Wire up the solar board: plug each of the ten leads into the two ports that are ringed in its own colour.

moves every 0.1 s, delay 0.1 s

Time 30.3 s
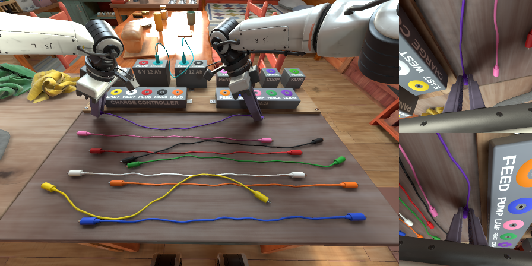C548 R548588347550586486528500596012e562514301 L412586349449586508487502401013e402510287 E500549

R497469501506503509500 L509452502505492490500
R497466501507503512500 L517452506507491487500
R496465502507503514500 L526457512508491486500
R496465503507504514500 L534465518508490486500
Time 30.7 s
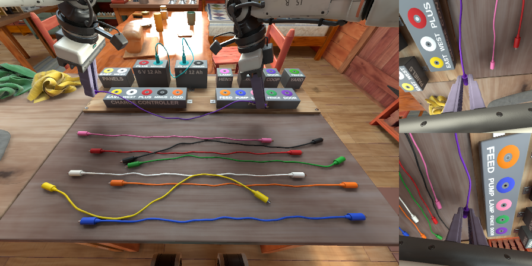C548 R547575348535593492532496595012e570505297 L418566351463592511500512401013e399503282 E500549

R495466505508504514500 L540473522508490486500
R494468508508504513500 L543478525508490486500
R494468511508504513500 L543480526508490486500e524495509
R494469513508504514500 L542481525508490485500e522495507
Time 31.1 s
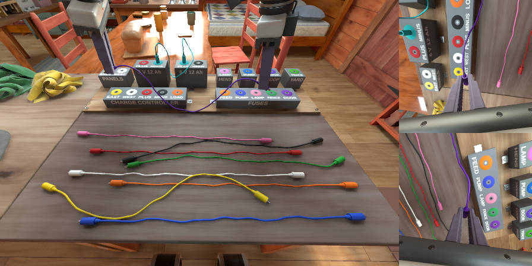C548 R544559351515599502539492592012e581498292 L435554361481597518519521404013e407500285 E500549

R494471513508503514500 L541480524509491485500
R494476512507503513500 L535483520509491486500
R495481510507503512500 L527487516508491487500
R497487507506503509500 L518491511506493490500
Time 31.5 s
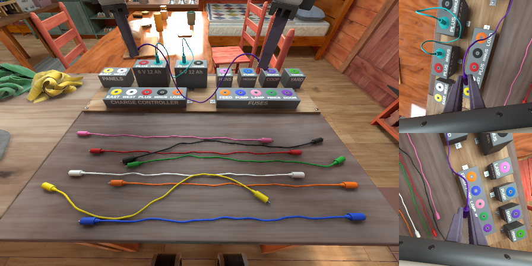C548 R542548356495599513546491589012e588496288 L451546371498596528538527411013e416499288 E500549

R498492504504502506500 L511495507503496494500
L505498503501499497500
R500499501
R500500500
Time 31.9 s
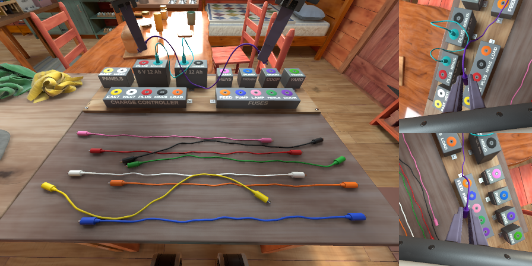C548 R541544357487598518548490587012e592496286 L456544374504594532545527415013e416499289 E500549

hold
hold
hold
hold
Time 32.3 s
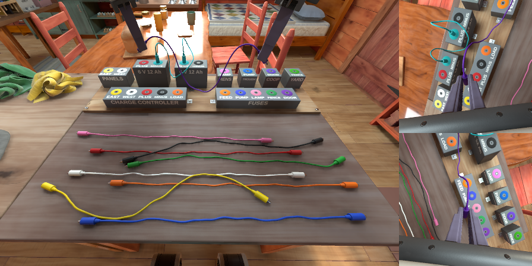C548 R541544357488598518548490587012e592496286 L456544374504594533544527415013e416499289 E500549

B500500498
B500500487
B500500470
R502500500 L502500500 B500500454
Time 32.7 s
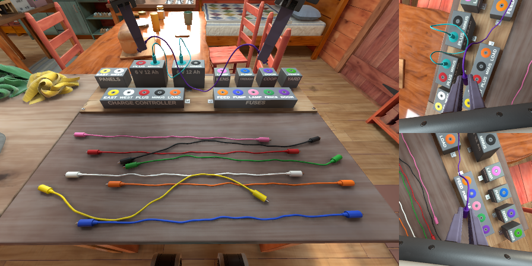C548 R541544357488598518548490587012e591496287 L456544374505594533544527415013e415499288 E500549

L503500501 B501500444
R502500499 B501500439
L500500500501500500500 B501500441
B500500450
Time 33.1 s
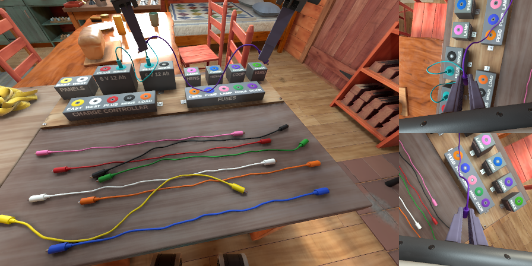C548 R542545357488598518548490587012e591496288 L456544374504595532544527415013e415499287 E500549

B500500465
R498500500 B500500483
R498500501 L498500500
R498500501
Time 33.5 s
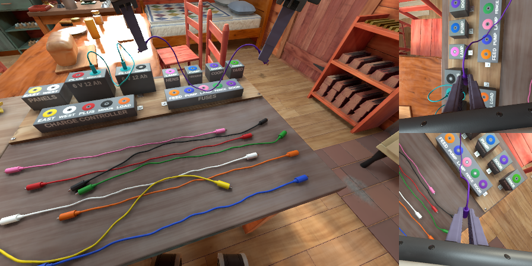C548 R541545357487598518548490587012e592496286 L456544374504594533544528415013e416499289 E500549

R499500500
hold
L500500500
hold
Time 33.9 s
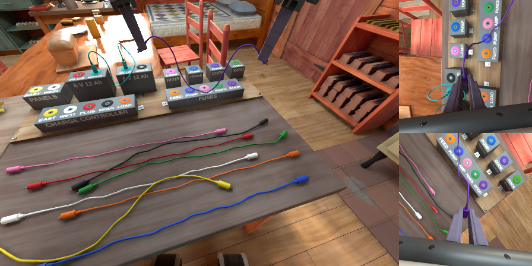C548 R541545357488598518548490587012e592496286 L456544374504594533544528415013e416499288 E500549

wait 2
R499501502501500502500 L504500502501499498500
R498502505502501504500 L508501505502497496500
R497503510504502507500 L515502510504495493500
R496504514506503510500 L523503515506493489500
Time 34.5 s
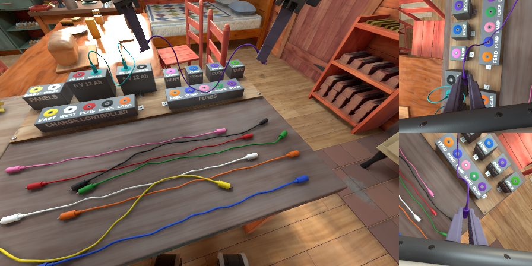C548 R541545359484597520550490586012e593497286 L458544375507593536548528417013e416499289 E500549

R494506519507503511500 L531505520507492488500
R493507523507503512500 L537505524507491487500
R492508525507503512500 L539505526507491487500
R492508525508503512500 L540506527507491487500
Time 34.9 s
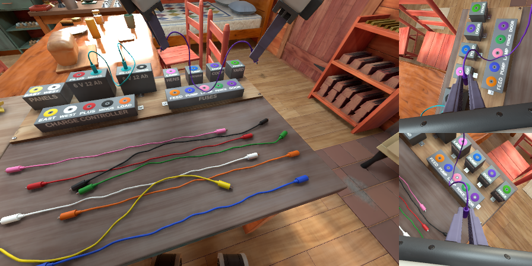C548 R538548368469590530555491583012e598502286 L472546385519587546563525427013e418502291 E500549

R492508525508503512500 L540506527508491487500
R492509525507503513500 L540505527508491487500
R492511525507503513500 L540505527508491487500
R492514522508503512500 L541505527508492487500
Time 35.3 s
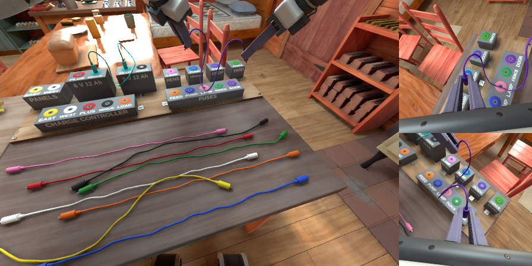C548 R534552379454579541560494579012e602510287 L490549397527577558577519439013e428507296 E500549

R493518517508504512500 L541506527508492487500
R494522513507504512500 L539509526508491487500
R496525509507503512500 L534517525507491487500
R496525505507502511500 L528523523507491488500
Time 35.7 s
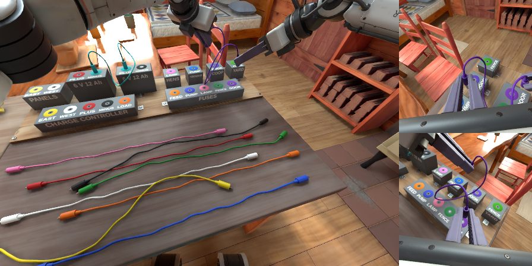C548 R531561386444565552566497575012e607520287 L507553409533564570587509452013e441514299 E500549

R497522503506502509500e510518495 L518526516506493490500
R497517502504502507500 L509526510505495493500
R498511501502501504500 L503520506
R499507501 L502513502501499499500
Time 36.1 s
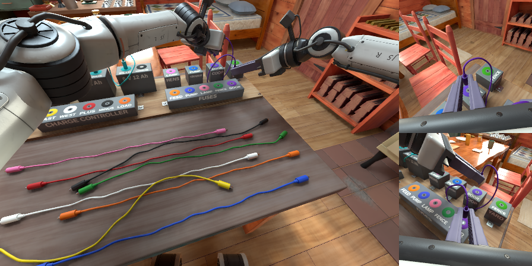C548 R530570387438553558568500573012e611528285 L514564415533553578592500461013e449523301 E500549

L500506500
hold
hold
hold
R500503500 L499503500499500501500
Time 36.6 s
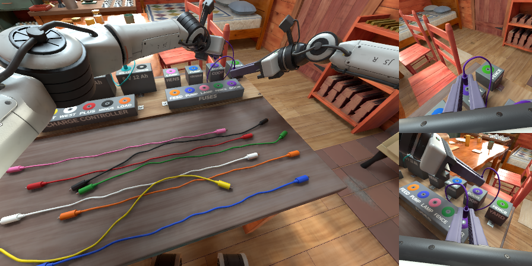C548 R529571387438553558568500573012e611530285 L514566415533553578592500461013e449525301 E500549

R500505500 L499506500498500501500
R500509500 L500510500498500501500
R500511500 L500511499498500501500
R500510500500501501500 L500511499
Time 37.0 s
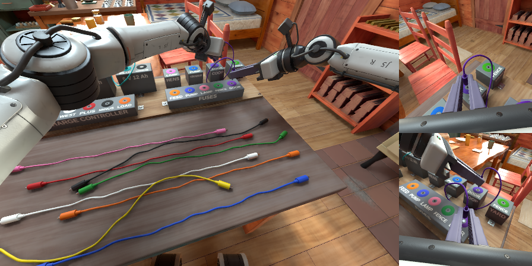C548 R529573387438553558568500573012e611531285 L514569415532555577592500461013e451527301 E500549

R500508500 L500510499499500500500
R501510499500500500500 L500511499498500501500
R501512499499500499500 L500517498496500502500
R501516499498500498500 L499522498495500502500
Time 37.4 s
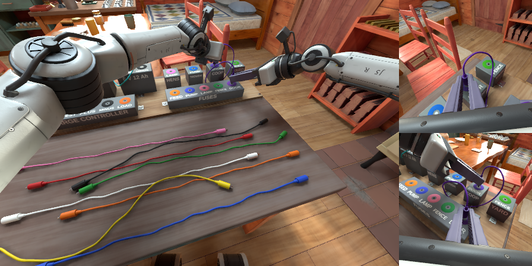C548 R529576388438551559569500573012e612533285 L514571416532556577592500461013e451528301 E500549

R502521499497499497500 L498527497495500502500
R502525499495499496500 L498529497494500503500
R502530499 L497530496493500503500
R502534499494500496500 L497532496
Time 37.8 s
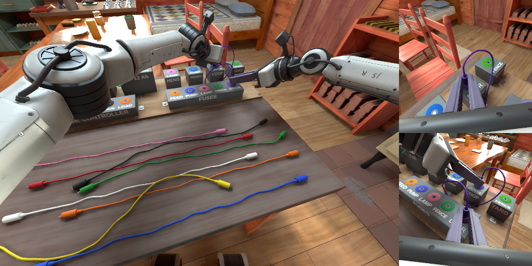C548 R530577389438551559568499573012e612534287 L514573417533556576592500461013e454531302 E500549

R503533498493500495500 L497532496492499504500
R503534498
R503533498 L497531496
R502527499494499496500 L497525497494500503500
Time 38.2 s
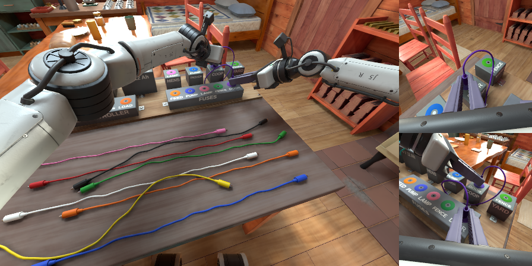C548 R530578389438551560569499573012e611535287 L514573417533556576592500461012e454532302 E500549

R502520499495499497500 L498518498496500502500
R501512500497500498500 L498510499497500502500
R500506500498500499500 L499504500498499501500
R500504501 L499502500
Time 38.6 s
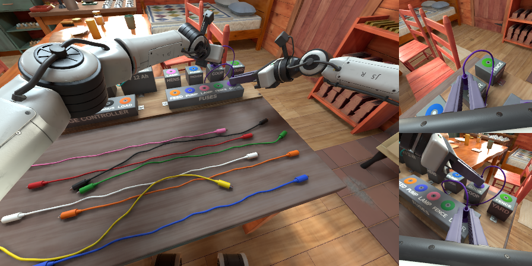C548 R530578388438551559569499573012e612534286 L514573416533555576592500460012e452530302 E500549

hold
hold
R500501500500500500500
hold
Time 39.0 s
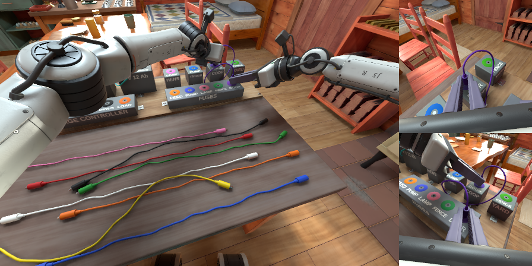C548 R529578387438551559568500573012e612534285 L514573415532556576592500461012e452529301 E500549

hold
hold
R500501501500500500512 L499502500500500500513
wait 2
L499502500499500501500
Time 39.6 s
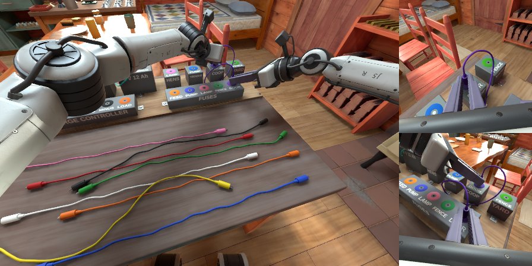C548 R529578387438551559568500573012e612534285 L514573415533556576592500461012e451529301 E500549

hold
hold
R500499499 L500498499
R501499499499500500500 L499495498
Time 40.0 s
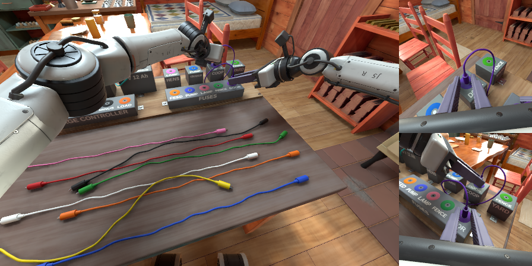C548 R530578388438551559568500573024e612534285 L514574415532557576592500461025e452529301 E500549

R502496498 L497490496
R503490497 L497483493
R505484495500500499500 L495475490
R507479493 L493468485
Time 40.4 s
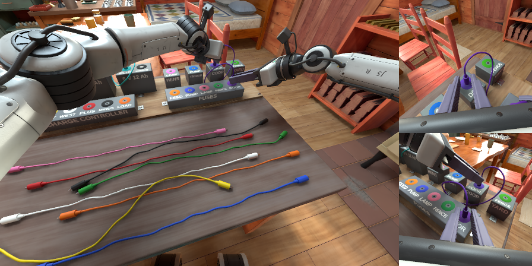C548 R530576387438552558568500573024e612533284 L513569413532557576592500461025e448525301 E500549

R507476492500498497500 L491465481498501502500
R508474492500495494500 L490465477496503505500
R508474492500493490500 L488470473493504507500
R508474491499491487500 L485477468491505509500
